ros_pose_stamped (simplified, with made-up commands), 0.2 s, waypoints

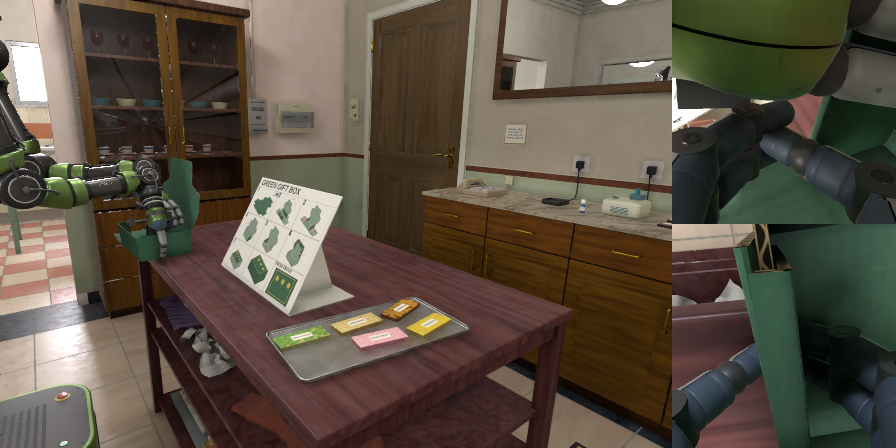R 489 -118 20, 6 9 -99, -6 99 8, 14, tips 0 -16 145, 12 14 146, -12 15 147. L 547 -110 105, 26 -85 -47, -12 45 -88, 0, tips 0 -5 138, 12 -3 147, -12 -4 147. Base. Camera 252 -1503 431, 54 81 -24, 84 -55 1
right_pose: {position: {x: 0.4888, y: -0.1181, z: 0.0204}, orientation: {x: -0.030, y: 0.998, z: 0.043, w: 0.029}}
right_gripper: {position: 0.0136}
right_thumb: {thumb_x: 0.0000, thumb_y: -0.0160, thumb_z: 0.1452}
right_index: {index_x: 0.0115, index_y: 0.0142, index_z: 0.1463}
right_middle: {middle_x: -0.0115, middle_y: 0.0150, middle_z: 0.1468}
left_pose: {position: {x: 0.5474, y: -0.1101, z: 0.1050}, orientation: {x: -0.121, y: 0.848, z: -0.510, w: 0.082}}
left_gripper: {position: 0.0000}
left_thumb: {thumb_x: 0.0000, thumb_y: -0.0046, thumb_z: 0.1376}
left_index: {index_x: 0.0115, index_y: -0.0028, index_z: 0.1470}
left_middle: {middle_x: -0.0115, middle_y: -0.0035, middle_z: 0.1469}
base: {forward: 0.0000, left: 0.0000, turn_left: 0.000}

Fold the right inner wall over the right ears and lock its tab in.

right_pose: {position: {x: 0.4888, y: -0.1181, z: 0.0202}, orientation: {x: -0.030, y: 0.998, z: 0.043, w: 0.029}}
right_gripper: {position: 0.0138}
right_thumb: {thumb_x: 0.0000, thumb_y: -0.0153, thumb_z: 0.1450}
right_index: {index_x: 0.0115, index_y: 0.0137, index_z: 0.1464}
right_middle: {middle_x: -0.0115, middle_y: 0.0152, middle_z: 0.1468}
left_pose: {position: {x: 0.5472, y: -0.1090, z: 0.0982}, orientation: {x: -0.121, y: 0.848, z: -0.510, w: 0.082}}
left_thumb: {thumb_x: 0.0000, thumb_y: 0.0051, thumb_z: 0.1435}
left_index: {index_x: 0.0115, index_y: -0.0032, index_z: 0.1469}
left_middle: {middle_x: -0.0115, middle_y: -0.0046, middle_z: 0.1470}
